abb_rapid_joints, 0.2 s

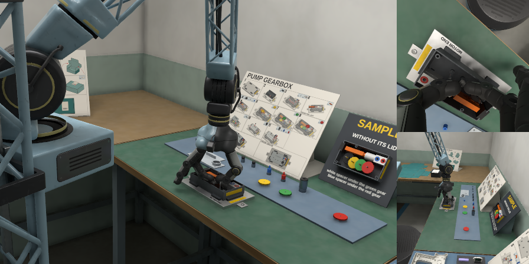R joints 35 41 22 126 -42 21 -86, 547 -146 35, 0 0 -100, -30 95 0, 4, tips 0 -15 158, 30 101 174, 0 12 160, -30 101 173. Torso joints 539. Camera -465 -759 579, 79 53 -32, 57 -82 5
MoveAbsJ [35.4,40.6,21.6,126.1,-42.5,20.7,-85.6], vmax, fine, tool0;
g_MoveTo 4.3;
Set_thumb [0.0,-15.4,157.7];
Set_index [30.3,100.8,173.7];
Set_middle [0.0,12.2,159.9];
Set_ring [-30.3,101.4,173.3];
Set_torso [539.3];

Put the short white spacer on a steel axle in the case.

MoveAbsJ [35.3,40.5,21.6,126.1,-42.5,20.6,-85.6], vmax, fine, tool0;
g_MoveTo 0.7;
Set_thumb [0.0,-14.4,157.7];
Set_index [30.3,100.6,173.8];
Set_middle [0.0,11.2,159.9];
Set_ring [-30.3,101.0,173.5];
